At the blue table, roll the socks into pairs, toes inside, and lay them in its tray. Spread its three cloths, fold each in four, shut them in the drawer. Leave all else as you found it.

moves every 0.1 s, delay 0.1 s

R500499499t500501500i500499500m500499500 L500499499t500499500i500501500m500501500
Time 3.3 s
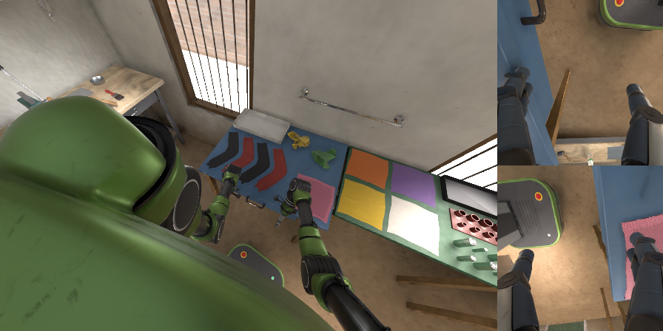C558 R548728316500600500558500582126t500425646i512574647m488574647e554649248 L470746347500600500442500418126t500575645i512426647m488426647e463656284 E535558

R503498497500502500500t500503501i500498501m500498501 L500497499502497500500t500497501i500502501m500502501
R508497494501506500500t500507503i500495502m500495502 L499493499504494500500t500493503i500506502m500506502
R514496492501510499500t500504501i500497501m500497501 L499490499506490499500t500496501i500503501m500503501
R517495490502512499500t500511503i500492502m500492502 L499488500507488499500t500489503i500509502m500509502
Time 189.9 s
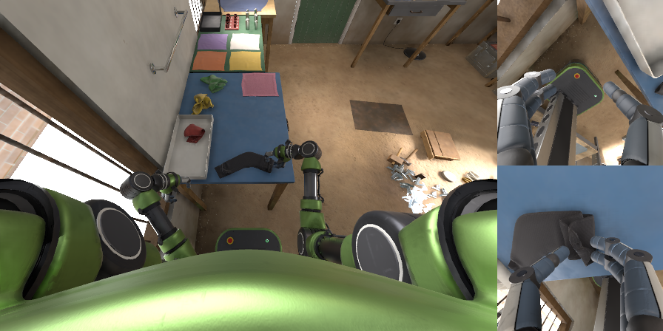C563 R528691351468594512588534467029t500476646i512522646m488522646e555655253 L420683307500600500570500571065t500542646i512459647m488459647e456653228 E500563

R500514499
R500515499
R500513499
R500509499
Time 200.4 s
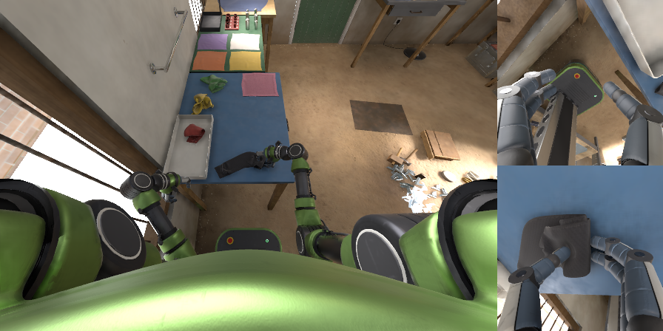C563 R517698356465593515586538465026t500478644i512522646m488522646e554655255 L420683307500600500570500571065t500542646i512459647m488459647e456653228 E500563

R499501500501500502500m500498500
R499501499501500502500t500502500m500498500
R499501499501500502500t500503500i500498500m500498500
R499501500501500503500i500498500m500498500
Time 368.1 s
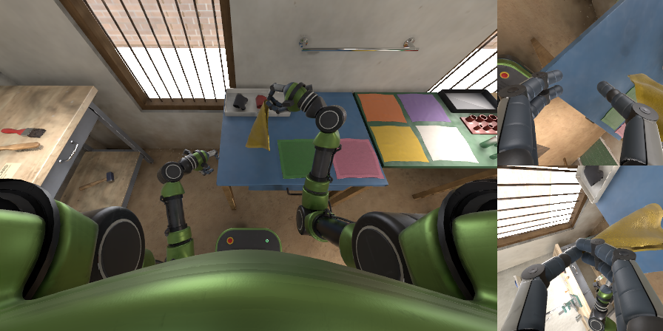C563 R518609377441557557541582460000t500494642i512503644m488508645e556652275 L457675344530588536556453568047t500532645i512468646m488469646e448653229 E500563

hold
hold
hold
hold
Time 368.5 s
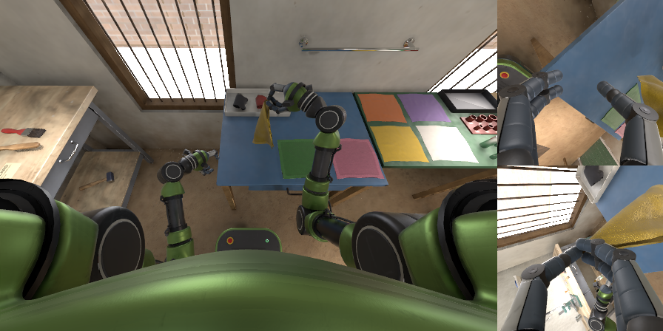C563 R518609377441557557541582460000t500494642i512503644m488508645e556652275 L457675344530588536556453568047t500532645i512468646m488469646e448653229 E500563

hold
hold
hold
hold
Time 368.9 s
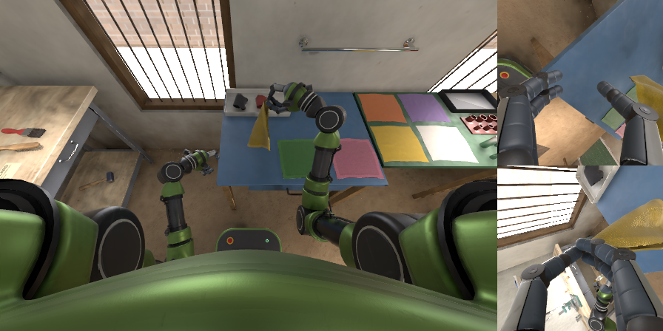C563 R518609377441557557541582460000t500494642i512503644m488508645e556652275 L457675344530588536556453568047t500532645i512468646m488469646e448653229 E500563

hold
hold
hold
hold
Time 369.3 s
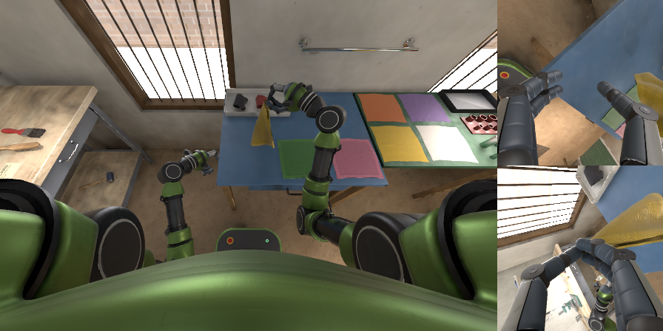C563 R518609377441557557541582460000t500494642i512503644m488508645e556652275 L457675344530588536556453568047t500532645i512468646m488469646e448653229 E500563

hold
hold
hold
hold
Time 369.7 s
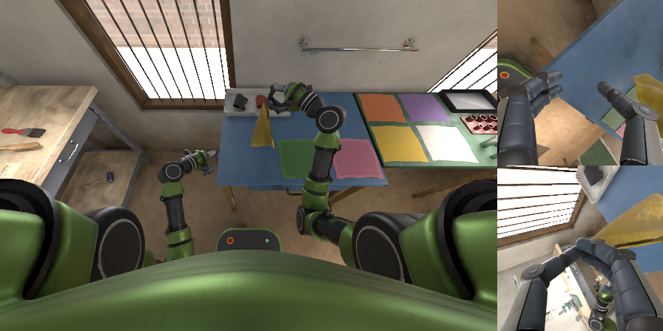C563 R518609377441557557541582460000t500494642i512503644m488508645e556652275 L457675344530588536556453568047t500532645i512468646m488469646e448653229 E500563

hold
hold
hold
hold
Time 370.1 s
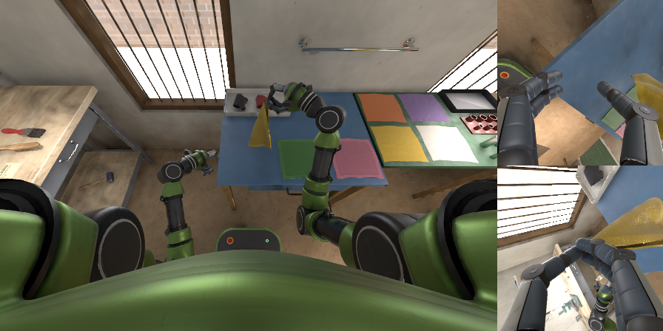C563 R518609377441557557541582460000t500494642i512503644m488508645e556652275 L457675344530588536556453568047t500532645i512468646m488469646e448653229 E500563

hold
hold
hold
hold
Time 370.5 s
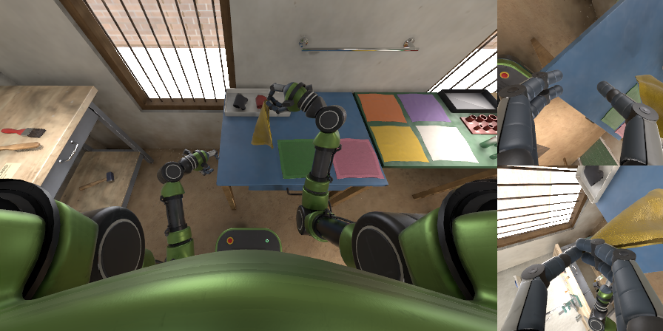C563 R518609377441557557541582460000t500494642i512503644m488508645e556652275 L457675344530588536556453568047t500532645i512468646m488469646e448653229 E500563

hold
R498499502 L504498502502501502500
R496499505 L508496505504502504500
R494498507 L511494507506502506500
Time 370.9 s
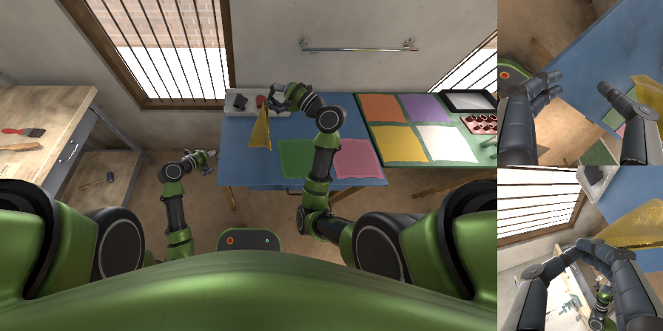C563 R518609377441557557541582460000t500494642i512503644m488508645e556652275 L457675344529588536557453568047t500532645i512468646m488469646e448653229 E500563

R493498509500501500500 L512493508507503507500t500499500
R492498509 L513493509507503508500i500501500
R491498510 L514492510507503509500
R491498511 L515492511508503509500
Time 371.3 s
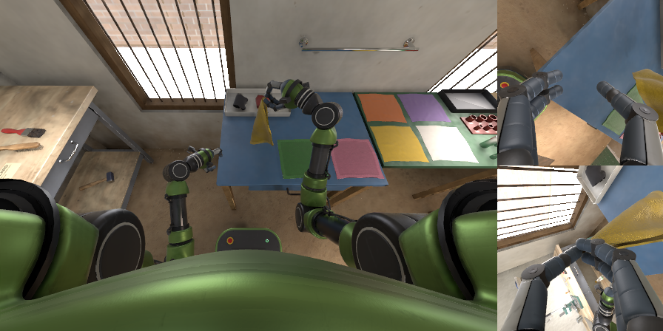C563 R516609380442557558540582459000t500494642i512503644m488508645e555651278 L461673347523588542563453562046t500532645i512468646m488469646e446653229 E500563

R491498511500501500500 L516491511509504509500
R491498512 L516491512509504510500m500501500
R491497512 L517491512509504510500m500500501
R490498513 L517491512509504510500t500496499i500503500m500503500
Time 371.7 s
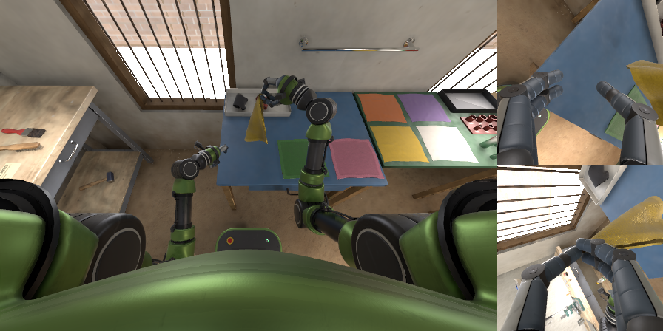C563 R513609384442557558540582459000t500494642i512503644m488508645e554650281 L466670351515586549571456555046t500532645i512469646m488469646e444654231 E500563

R490498513501501500500 L518491512510504511500t500499500i500500501m500500501
R490498514 L518491513510504511500t500496499i500503499m500503499
R490497514 L519490513510504511500t500500501i500501500m500501500
R489497514500501500500 L519490513510504511500i500501500
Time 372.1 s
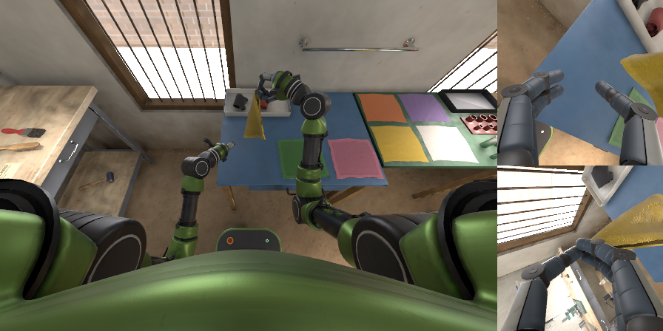C563 R509608389443557559540582459000t500494642i512503644m488508645e552648285 L472667356506581558579460547042t500529645i512470647m488470647e442654234 E500563

R489497514 L519491513510504511500
R489498514 L519491514510504511500
R489497514500501500500 L519491514510505511500m500501500
R489498514 L519490513510505511500
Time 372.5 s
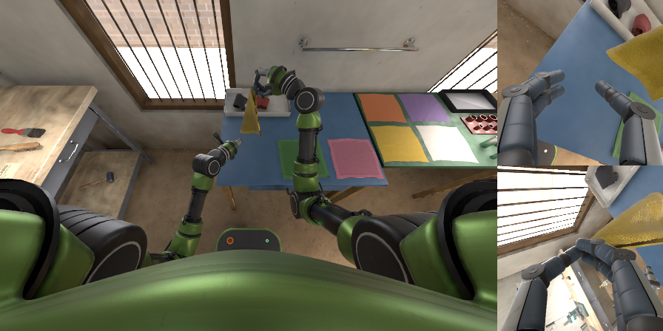C563 R505608395443557559540582459000t500494642i512503644m488508645e551646289 L478664362499574567586466539042t500530646i512471647m488471647e441655238 E500563

R489498513500502500500 L519490513510505511500i500501500
R489498513 L518491513510504511500
R489498513 L518491513510504511500t500499500m500501500
R490497513 L517491512509504511500
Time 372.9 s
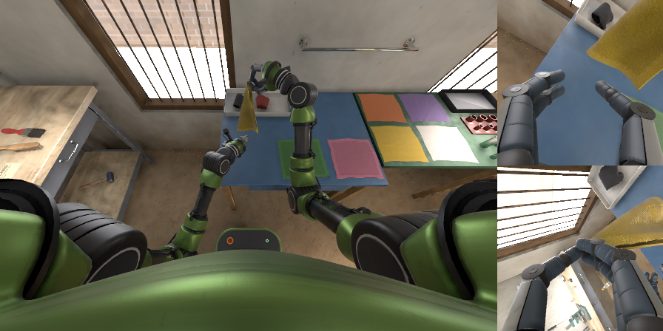C563 R502607400444558560539582458000t500494642i512503644m488508645e548644293 L484661367493565576592475530041t500530646i512472647m488472647e442655242 E500563

R491497513 L517491512509504511500i500501500
R491498512500501500500 L517492512509504510500
R490498512 L516492512509504510500
R491498511 L515492511508504509500
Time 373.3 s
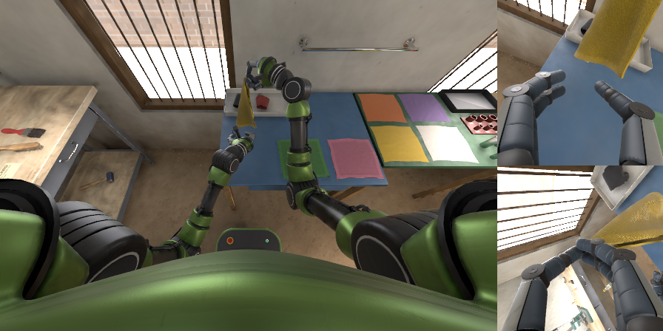C563 R498607405445558560539582457000t500494642i512503644m488508645e547642296 L490658372489555583596484524039t500529646i512472647m488472647e444655247 E500563

R491498511501501500500 L514492510508504509500
R492497510 L514494509507503508500
R492498509 L513494509507503508500t500498499i500501500m500501500
R493498508500501501500 L512494509507503507500t500499500
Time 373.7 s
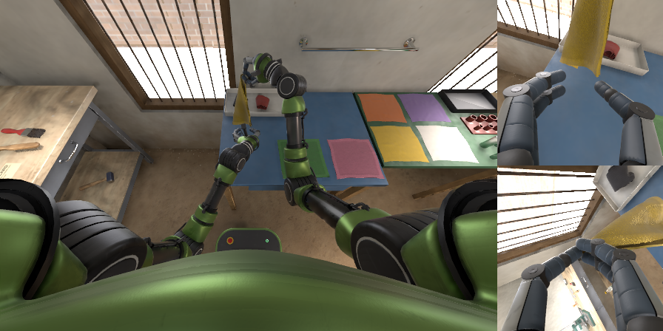C563 R495606409445558561538582457000t500494642i512503644m488508645e545640299 L495655376487545588598493518039t500529646i512473647m488472647e446655251 E500563

R494498507 L510494507506503507500t500499500
R496498504 L507495504
L504497502502501502500
L501499500
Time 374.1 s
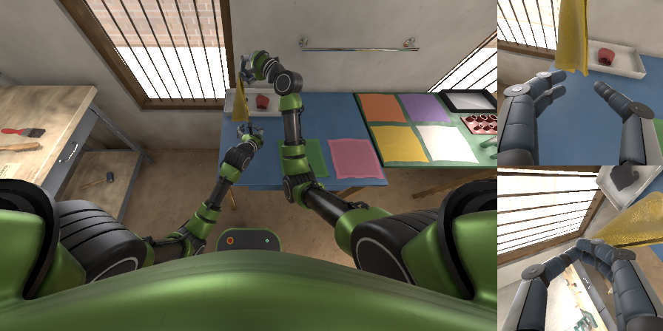C563 R493606412445557561537582457000t500494642i512503644m488508645e544639301 L499653379486538591599500515037t500528646i512473647m488473647e447655253 E500563

R500499499
hold
hold
hold
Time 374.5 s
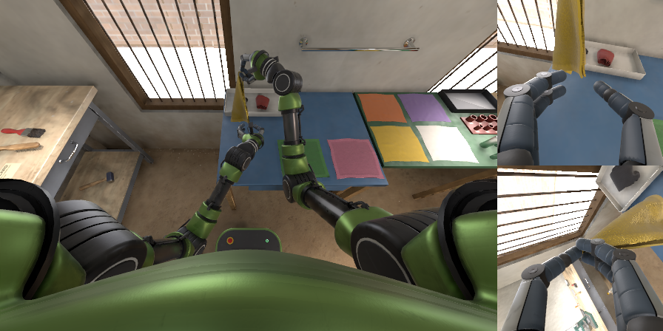C563 R493606412445557561537582457000t500494642i512503644m488508645e544639301 L499653379486538592599500515037t500528646i512473647m488473647e447655253 E500563

L499500498
R500499498
L499499498
hold
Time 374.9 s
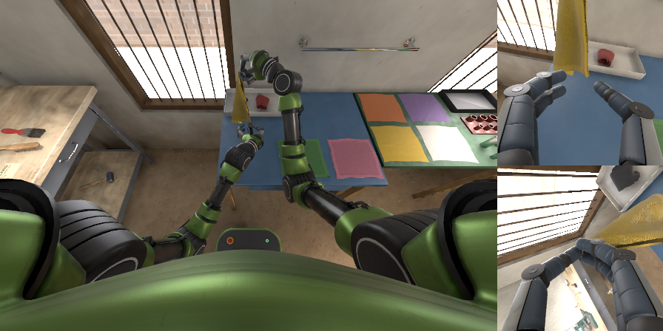C563 R493606412445557561537582457000t500494642i512503644m488508645e544639301 L499653379486538592599500515037t500528646i512473647m488473647e447655253 E500563

hold
hold
hold
hold
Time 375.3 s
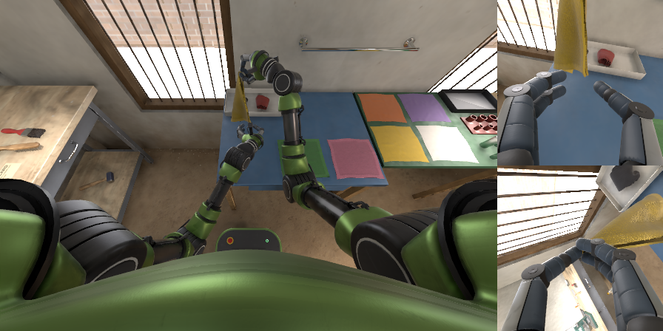C563 R493606412445557561537582457000t500494642i512503644m488508645e544639301 L499653379486538592599500515037t500528646i512473647m488473647e447655253 E500563

hold
hold
hold
hold
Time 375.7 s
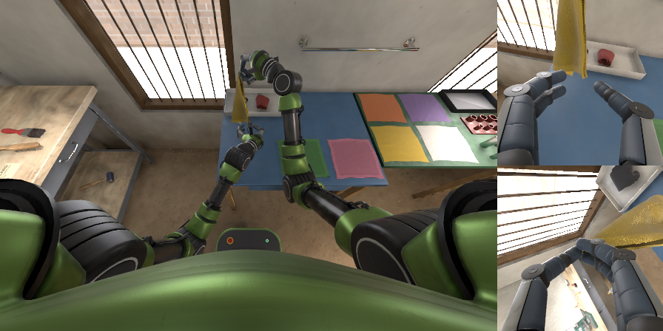C563 R493606412445557561537582457000t500494642i512503644m488508645e544639301 L499653379486538592599500515037t500528646i512473647m488473647e447655253 E500563

hold
hold
hold
hold
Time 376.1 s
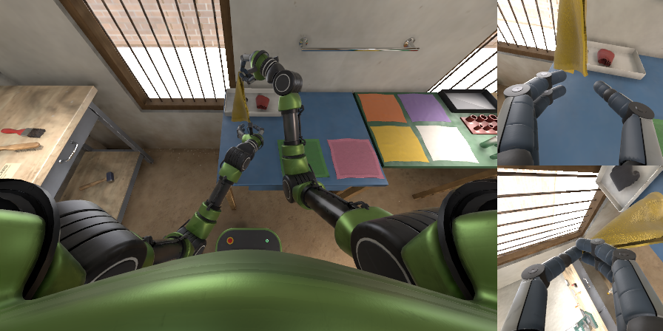C563 R493606412445557561537582457000t500494642i512503644m488508645e544639301 L499653379486538592599500515037t500528646i512473647m488473647e447655253 E500563

hold
hold
hold
hold
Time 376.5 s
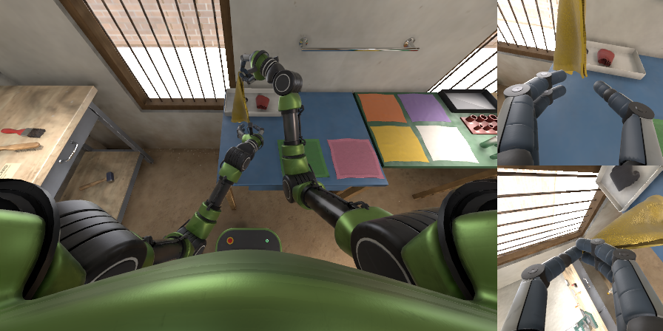C563 R493606412445557561537582457000t500494642i512503644m488508645e544639301 L499653379486538592599500515037t500528646i512473647m488473647e447655253 E500563

hold
hold
hold
hold
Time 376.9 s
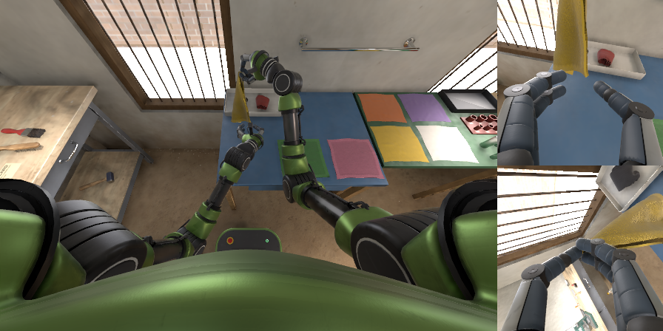C563 R493606412445557561537582457000t500494642i512503644m488508645e544639301 L499653379486538592599500515037t500528646i512473647m488473647e447655253 E500563

hold
hold
hold
hold
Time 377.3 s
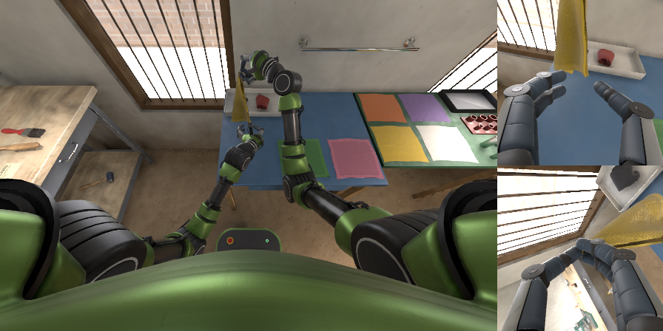C563 R493606412445557561537582457000t500494642i512503644m488508645e544639301 L499653379486538592599500515037t500528646i512473647m488473647e447655253 E500563

hold
hold
hold
hold
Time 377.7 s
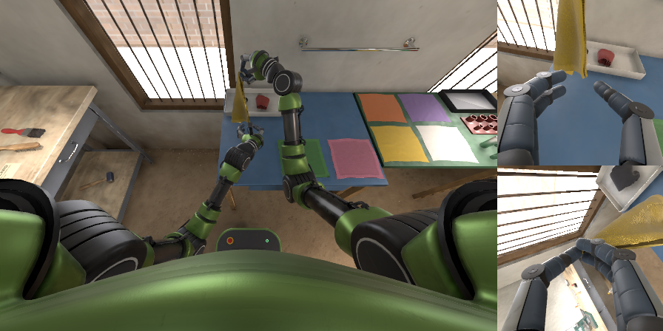C563 R493606412445557561537582457000t500494642i512503644m488508645e544639301 L499653379486538592599500515037t500528646i512473647m488473647e447655253 E500563

hold
hold
hold
hold
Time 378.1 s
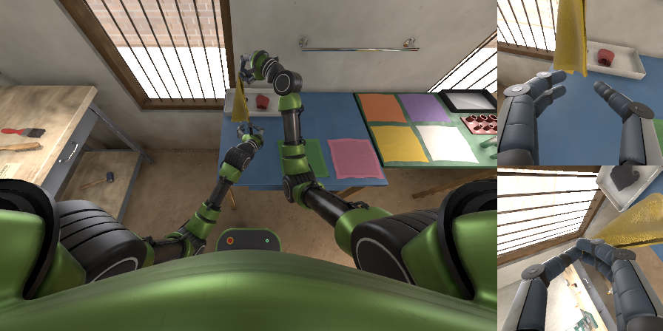C563 R493606412445557561537582457000t500494642i512503644m488508645e544639301 L499653379486538592599500515037t500528646i512473647m488473647e447655253 E500563

hold
hold
hold
hold
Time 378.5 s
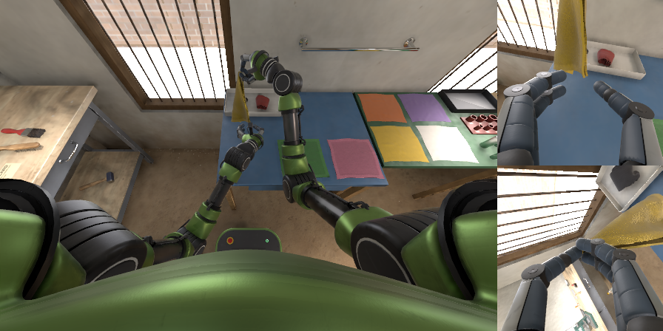C563 R493606412445557561537582457000t500494642i512503644m488508645e544639301 L499653379486538592599500515037t500528646i512473647m488473647e447655253 E500563

hold
hold
hold
hold
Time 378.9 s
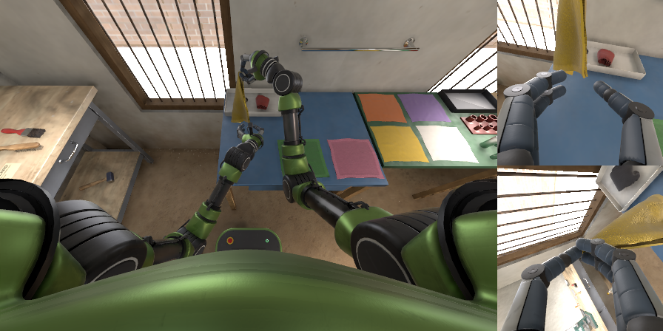C563 R493606412445557561537582457000t500494642i512503644m488508645e544639301 L499653379486538592599500515037t500528646i512473647m488473647e447655253 E500563

hold
hold
hold
hold
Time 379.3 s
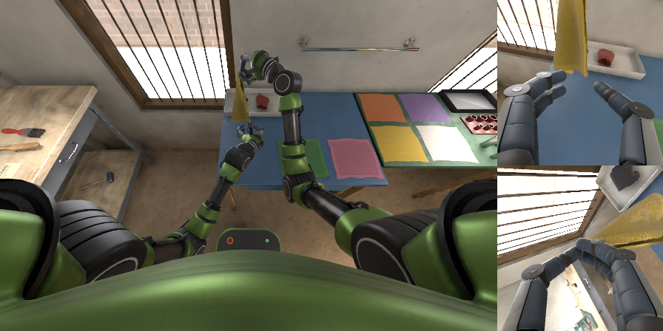C563 R493606412445557561537582457000t500494642i512503644m488508645e544639301 L499653379486538592599500515037t500528646i512473647m488473647e447655253 E500563

L500500502500499500500
L500501506i500501500m500501500
L499502510499498500500
L499503512499498500500
L500503513499497500500
